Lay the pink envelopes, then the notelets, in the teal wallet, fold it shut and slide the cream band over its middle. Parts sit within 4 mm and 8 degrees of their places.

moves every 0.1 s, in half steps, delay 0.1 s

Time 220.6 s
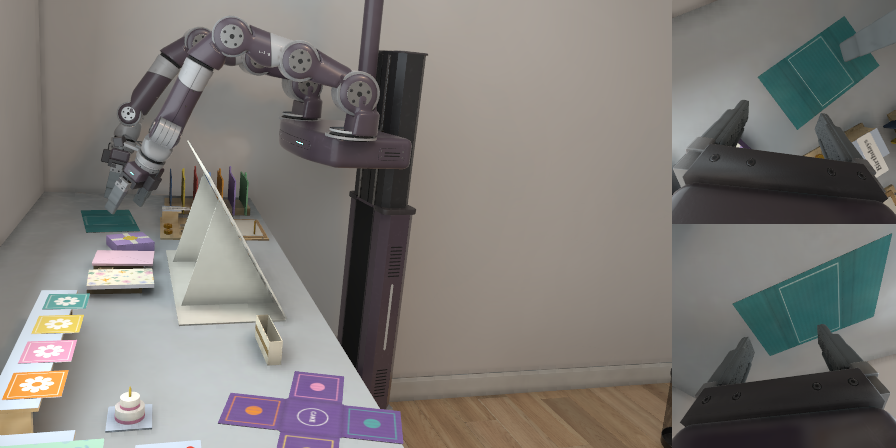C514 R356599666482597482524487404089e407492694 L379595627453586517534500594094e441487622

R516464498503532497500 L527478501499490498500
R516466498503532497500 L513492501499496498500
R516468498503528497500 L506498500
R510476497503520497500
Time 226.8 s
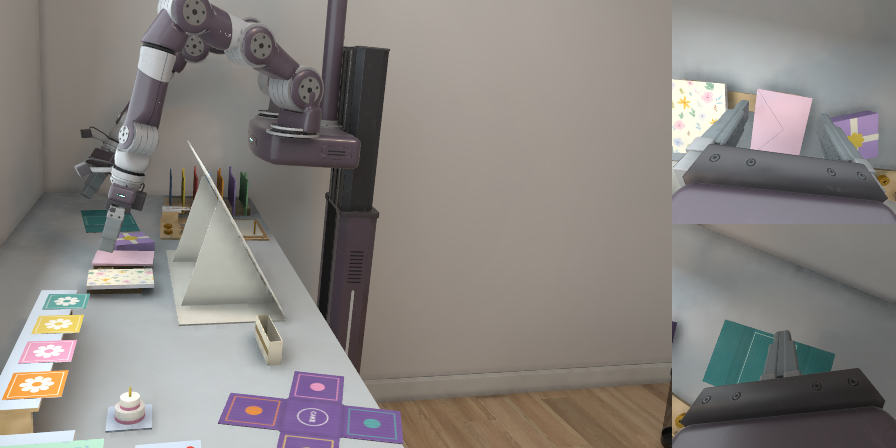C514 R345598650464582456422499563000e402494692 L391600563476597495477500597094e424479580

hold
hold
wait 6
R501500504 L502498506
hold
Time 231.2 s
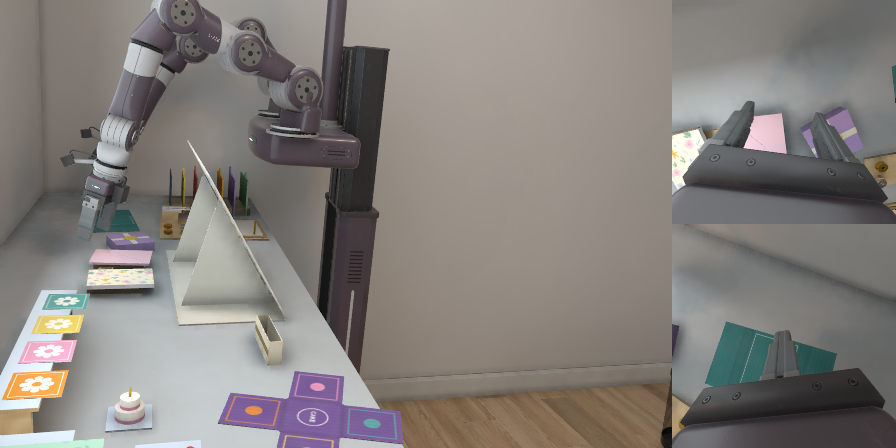C514 R345598650464582456423500564000e402494692 L379599574476597502510501599080e418479587

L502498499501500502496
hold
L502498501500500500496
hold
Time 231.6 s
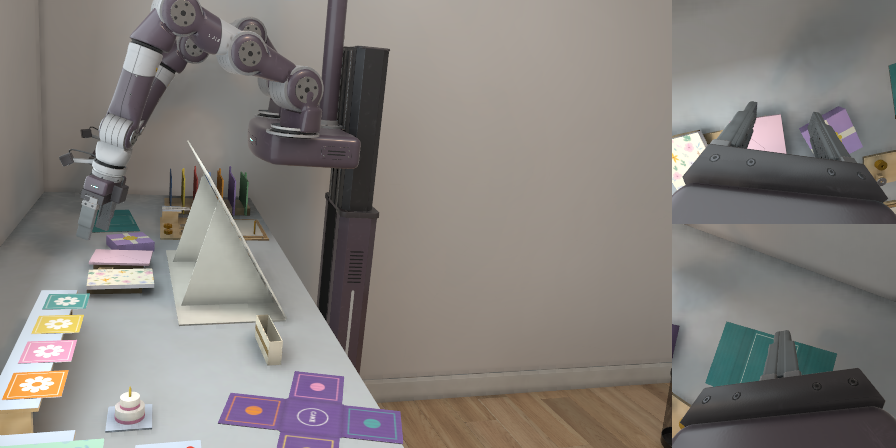C514 R345598650464582456423500564000e402494692 L378599574476597503511500599073e418479587

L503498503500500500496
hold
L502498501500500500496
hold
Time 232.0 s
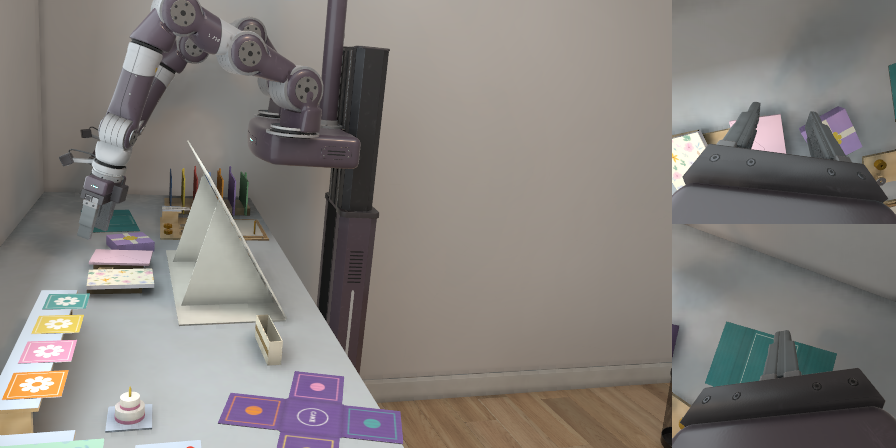C514 R345598650464582456423500564000e402494692 L378599574476597503511500599065e418479587

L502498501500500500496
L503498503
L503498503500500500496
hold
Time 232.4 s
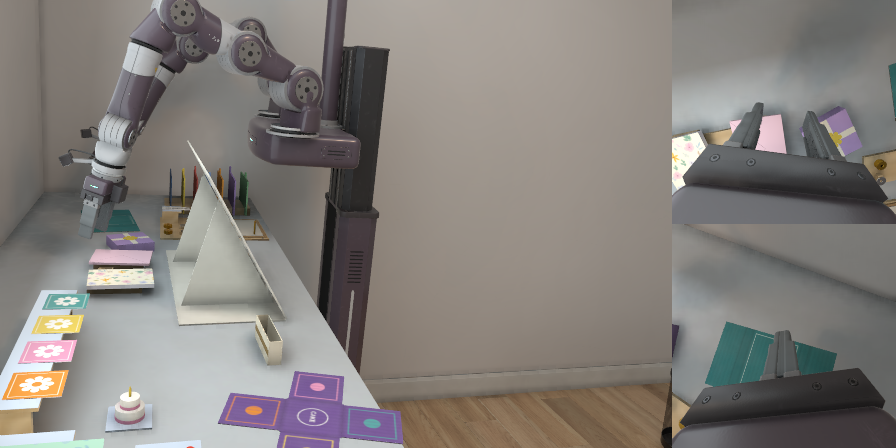C514 R345598650464582456423500564000e402494692 L378599574476597503511499599057e418479587

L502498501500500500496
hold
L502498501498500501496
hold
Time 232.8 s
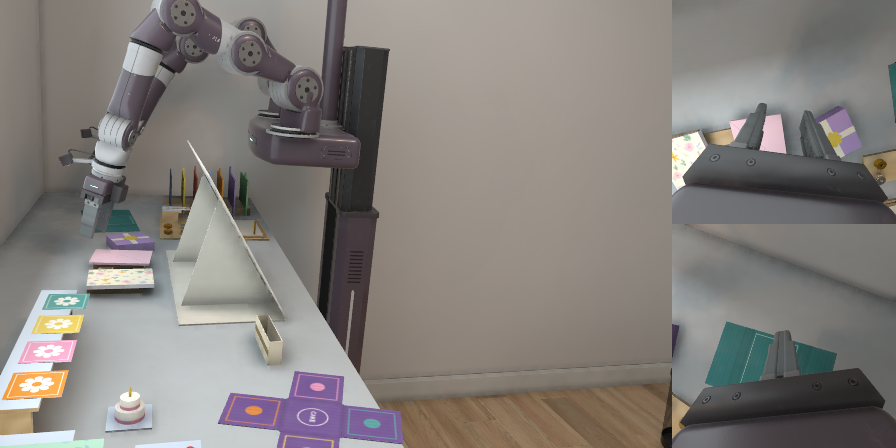C514 R345598650464582456423500564000e402494692 L378599574476597503511499599049e418479587

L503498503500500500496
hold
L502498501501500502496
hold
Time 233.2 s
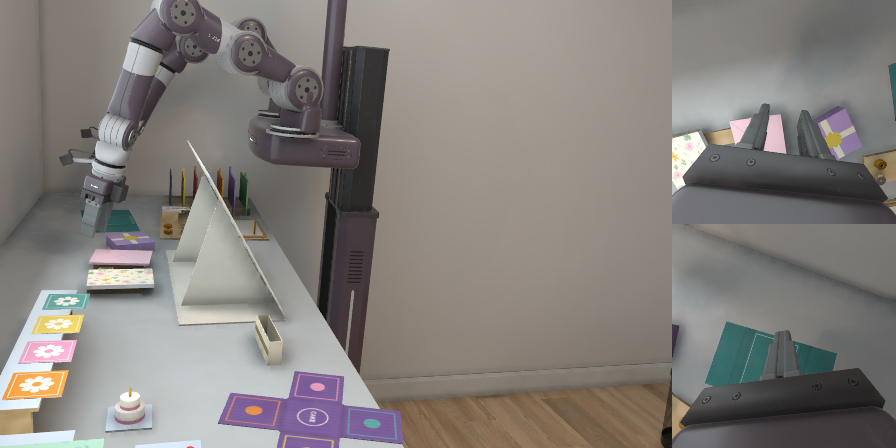C514 R345598650464582456423500564000e402494692 L378599574476597503511500599041e418479587

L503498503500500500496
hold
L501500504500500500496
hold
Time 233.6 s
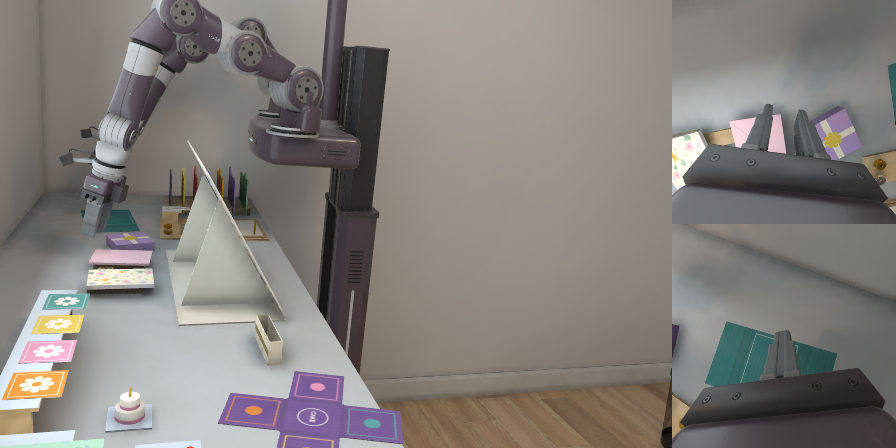C514 R345598650464582456423500564000e402494692 L378598574476597503511499599033e418479587

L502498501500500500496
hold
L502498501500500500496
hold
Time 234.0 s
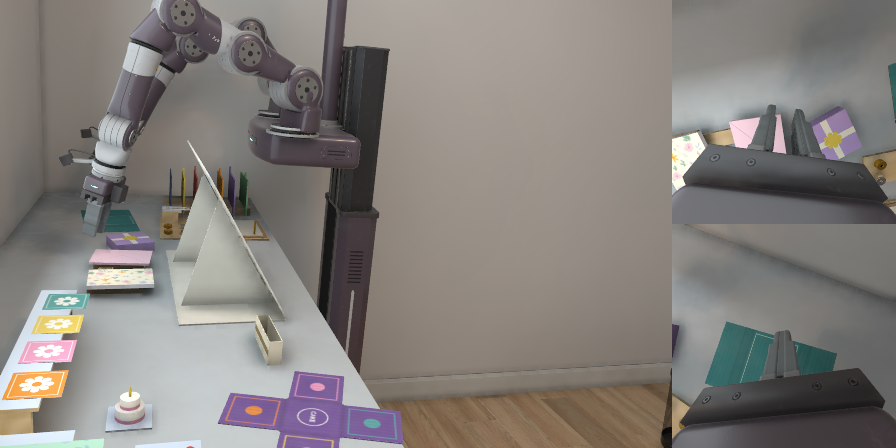C514 R345598650464582456423500564000e402494692 L378599574476597503511499599025e418479587

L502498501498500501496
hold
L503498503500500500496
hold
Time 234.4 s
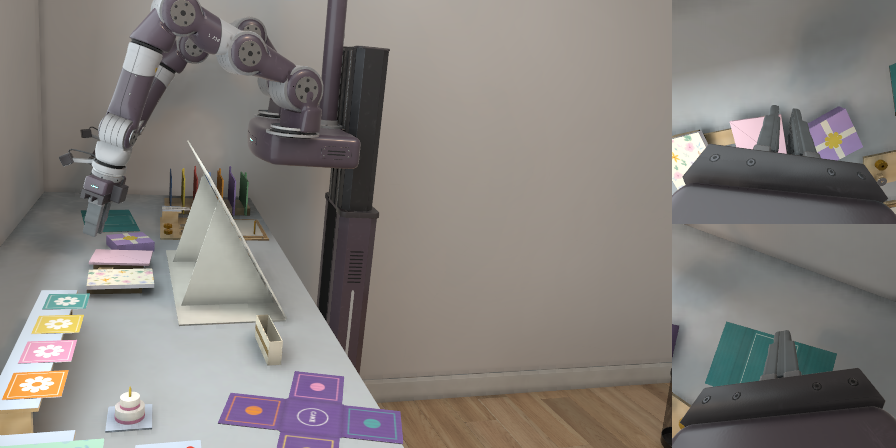C514 R345598650464582456423500564000e402494692 L378599574476597503511500599017e418479587

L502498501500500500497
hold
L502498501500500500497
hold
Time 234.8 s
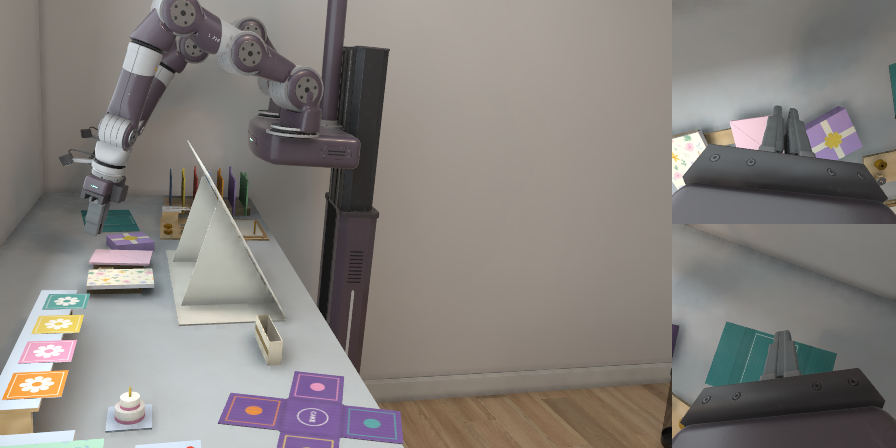C514 R345598650464582456423500564000e402494692 L378599574476597503511500599009e418479587

L503498503500500500540
L506498500500498500540
L515500496500494500540
L532500489499486498540
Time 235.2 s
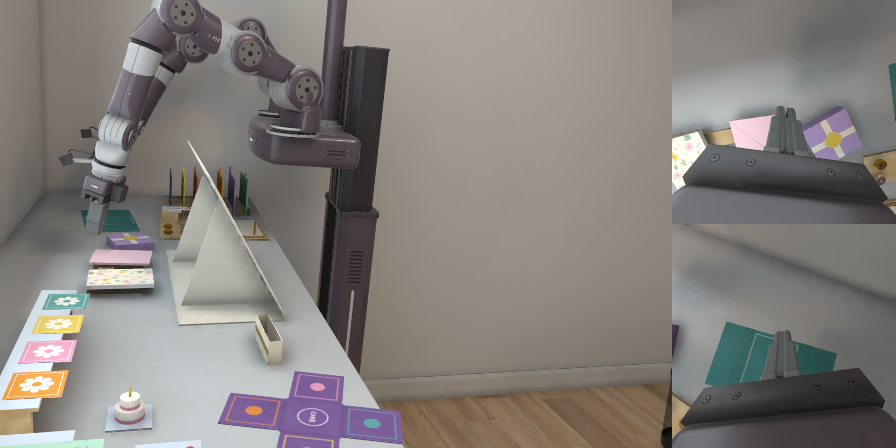C514 R345598650464582456423500564000e402494692 L379599574476597503511499599003e418479586

L546500480499478496540
L557502475500472494540
L561504474500470494540
L554506478500474494540
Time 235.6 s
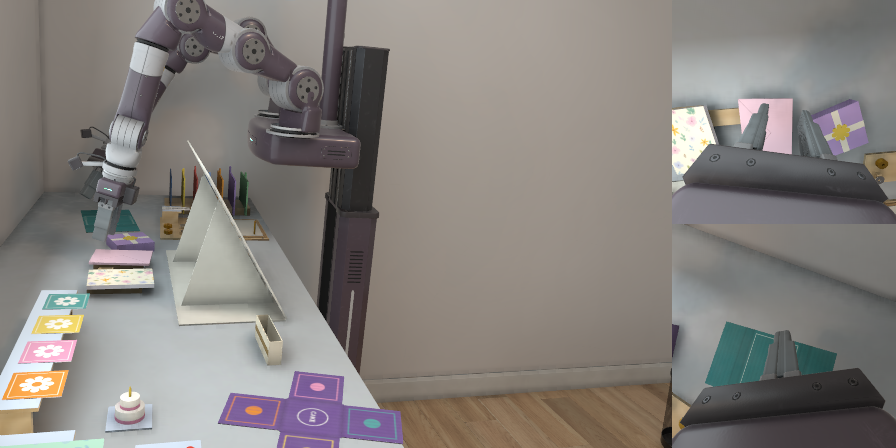C514 R345598650464582456423500564000e402494692 L387599570479598500496499600043e421478583

L541506484498482494532
L527504492499490496500
L513502501499496498500
hold
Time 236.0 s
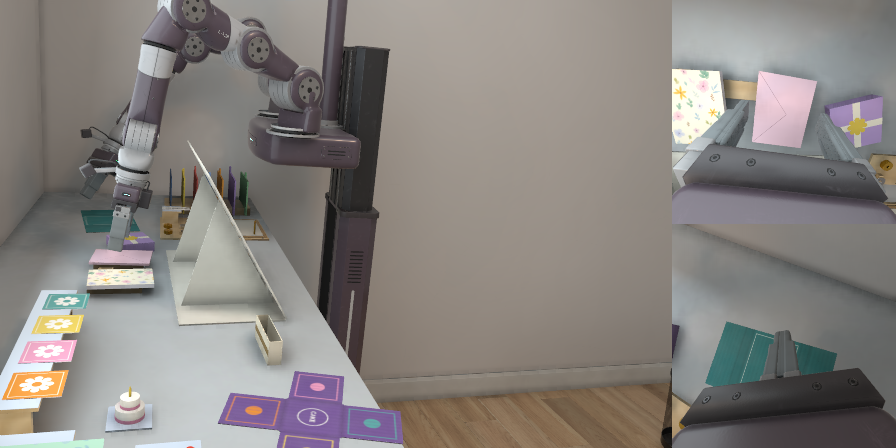C514 R345598650464582456423500564000e402494692 L395600565483598497481500598094e424477580

L503500503
hold
hold
hold
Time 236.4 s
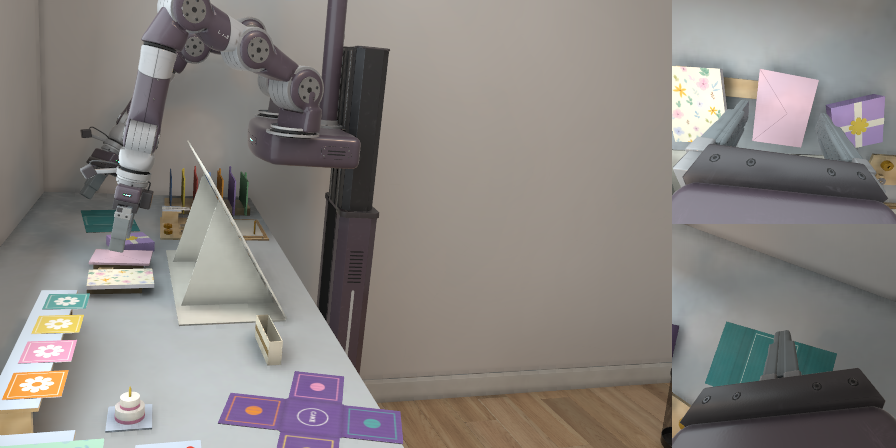C514 R345598650464582456423500564000e402494692 L396600565483599497481500598094e424477580

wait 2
L503502503
L503508503
L503520503500498500500
L502528501
L503526503
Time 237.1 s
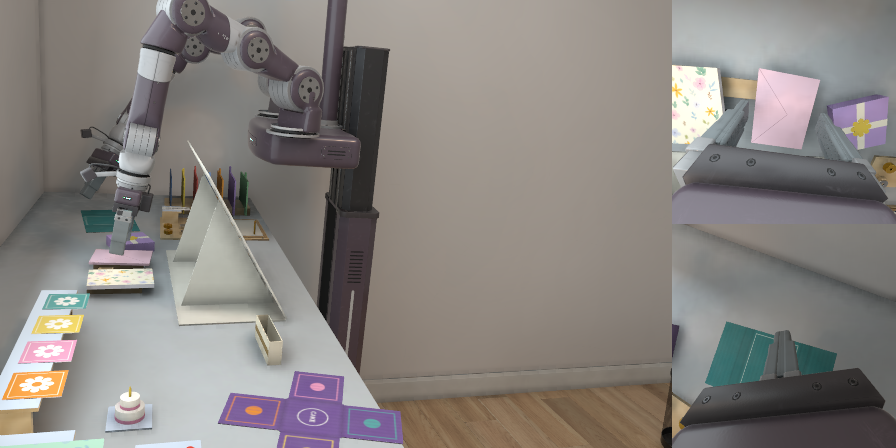C514 R345598650464582456423500564000e402494692 L396603565484599497480500598094e423480579

L503520503
L502512501
L502506501
L501502502
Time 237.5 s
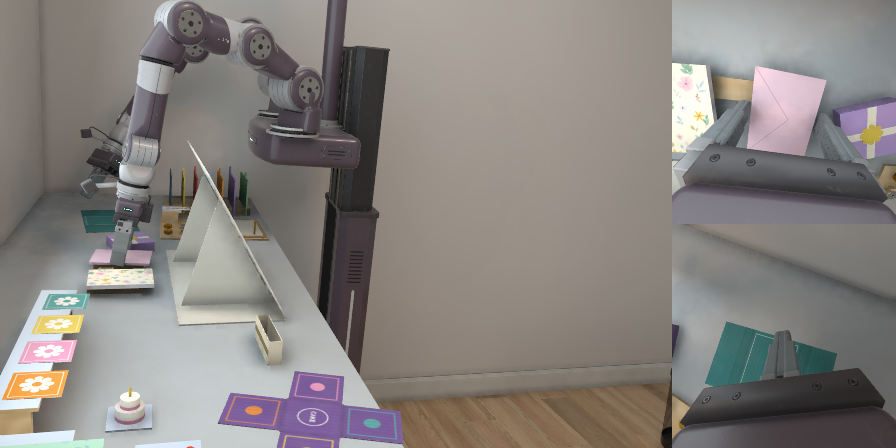C514 R345598650464582456423500564000e402494692 L396608565483599497480500598094e422485579

hold
hold
L503496503501500502496
hold
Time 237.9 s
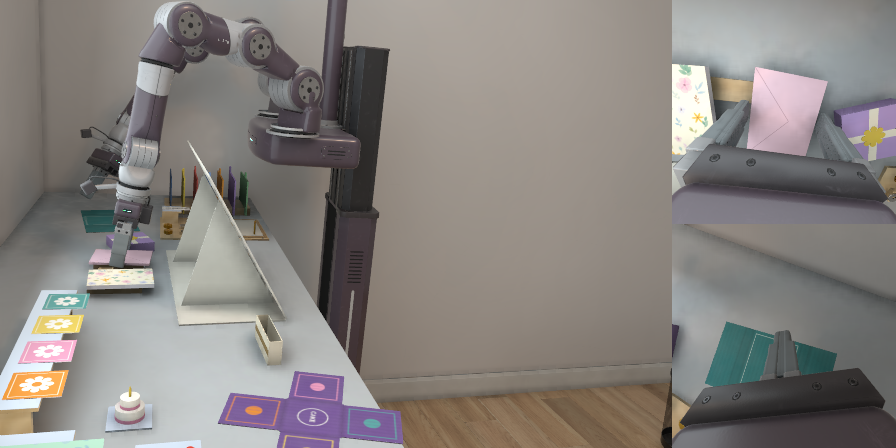C514 R345598650464582456423500564000e402494692 L396609565483599497480500598094e422485579

L503498503500500500496
hold
L502500501498500501496
hold
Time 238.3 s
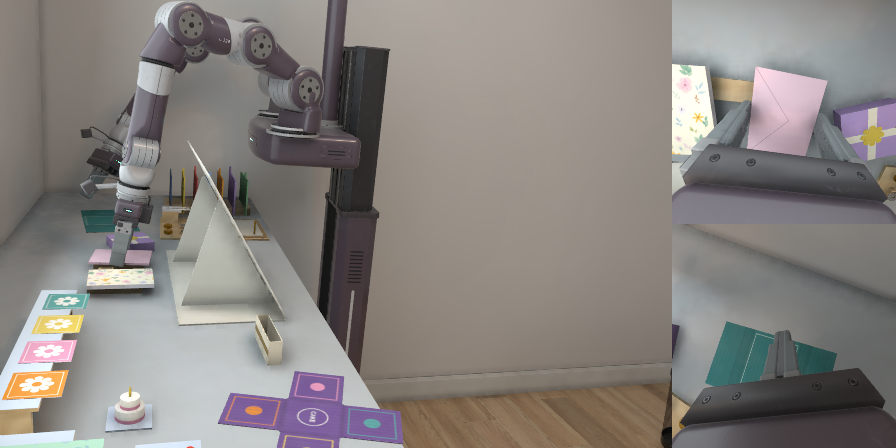C514 R345598650464582456423500564000e402494692 L396608565483598497480500598088e422485579

L503498503500500500500
hold
hold
L502498501500500500505
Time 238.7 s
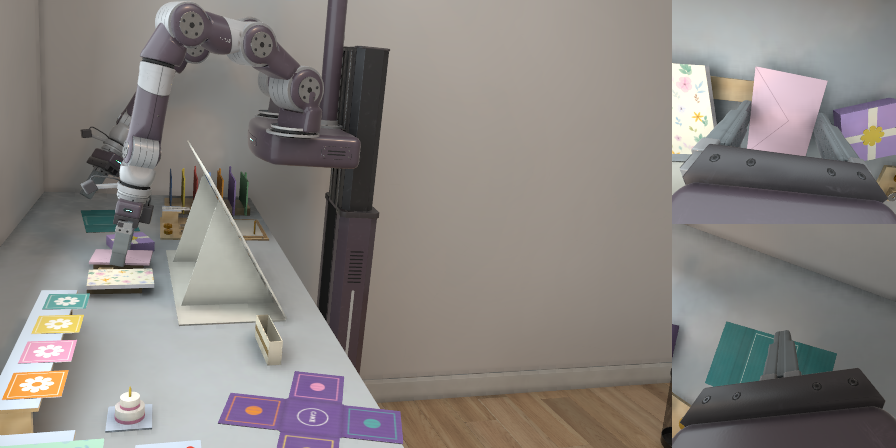C514 R345598650464582456423500564000e402494692 L396608565483598497480500598087e423485579

hold
hold
L503494503
L503488503
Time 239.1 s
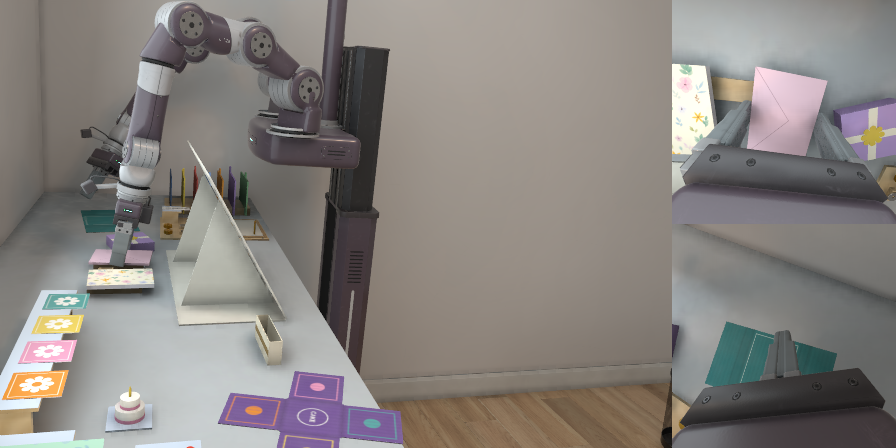C514 R345598650464582456423500564000e402494692 L396608565483598497480500598087e423485579

L501478504
L503472503
L503476503
L503484503
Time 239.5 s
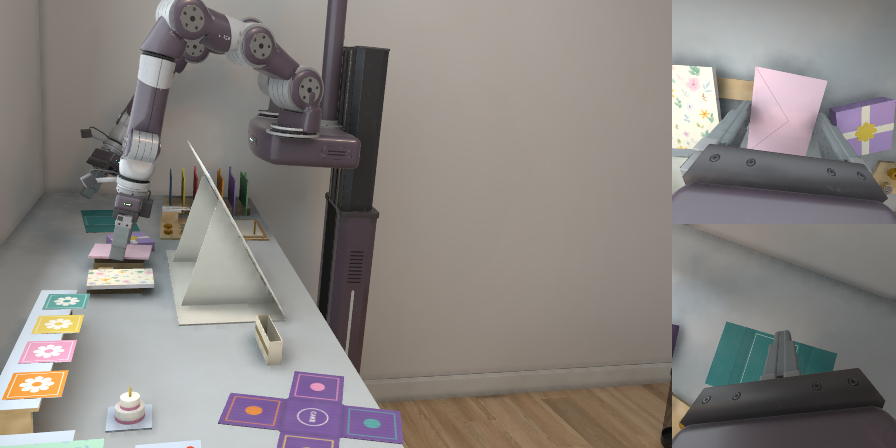C514 R345598650464582456423500564000e402494692 L396604565483598497480500598087e423481579

hold
hold
hold
L502498501
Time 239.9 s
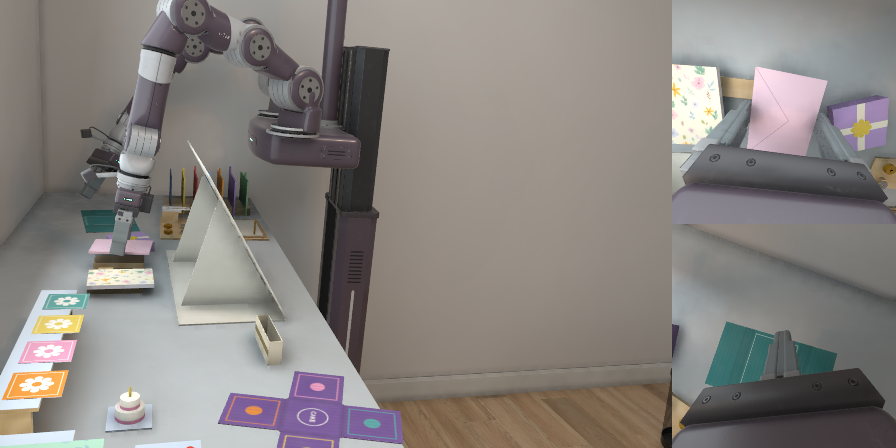C514 R345598650464582456423500564000e402494692 L396603565483598497480500598087e423479580

hold
hold
hold
L499496504498502501500
L494496508500506500500
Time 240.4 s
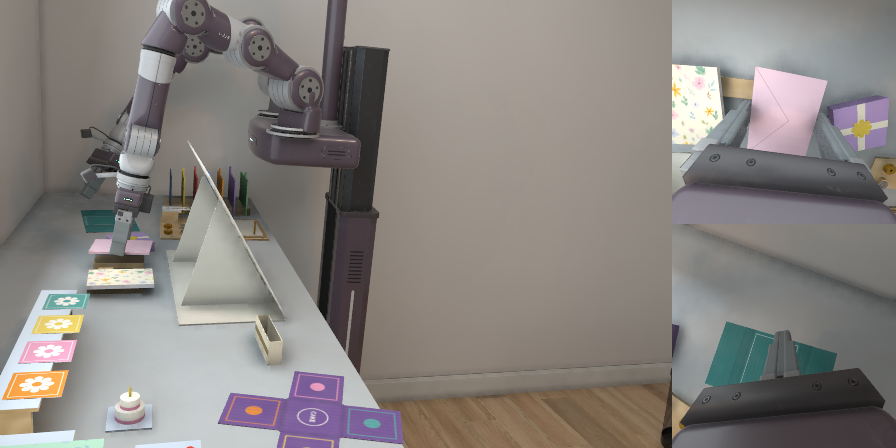C514 R345598650464582456423500564000e402494692 L396603565483598497480500598087e423479580

L484494515500516500500
L471492523500524500500
L463488529500530500500
L457486533500536500500
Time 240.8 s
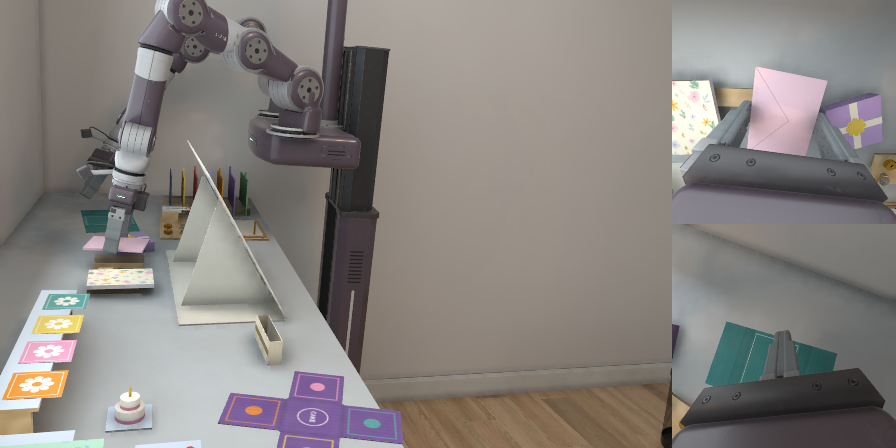C514 R345598650464582456423500564000e402494692 L392602568482598498491500600087e421479582

L456486534501538502500
L456486534501538502500
L455486532501538502500
R501502504 L455486532501538502500
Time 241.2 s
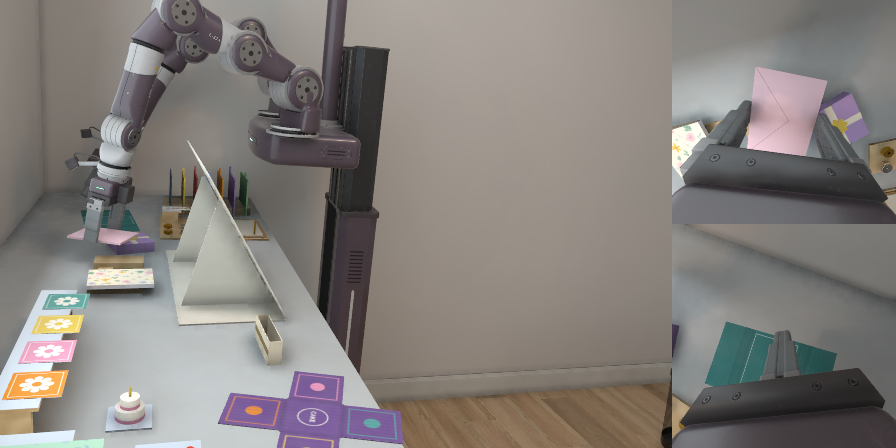C514 R345598650464582456423500564000e402494692 L382599575482598504518500598087e418479587

R502512508 L458490535501538502500
R501522512 L463496538498538501500
R501532516 L470502542498538499500
R499538519 L473506545498538499500
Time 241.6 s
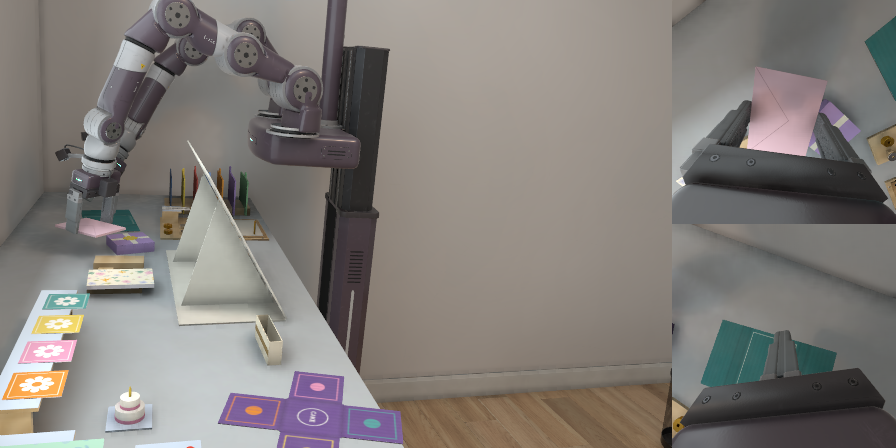C514 R345601651464582456423500564000e402497693 L373598582484598508546500589087e414481592

R498536515 L476508546498536499500
R501530512499502502500 L478510546499536498500
R502520508 L478510546499538498500
R503512503 L478510546498538501500
